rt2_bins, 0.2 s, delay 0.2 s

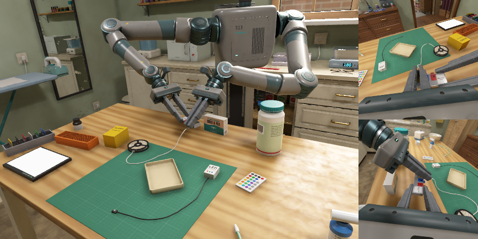R 444 -393 84, 70 43 -57, 52 -85 0, 35. L 518 -385 87, 46 -65 -61, -82 -57 0, 9. Camera 1393 -510 483, -92 9 -39, 13 99 -7

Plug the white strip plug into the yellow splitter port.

0 128 128 128 128 128 128 205 128 129 129 128 128 128 207
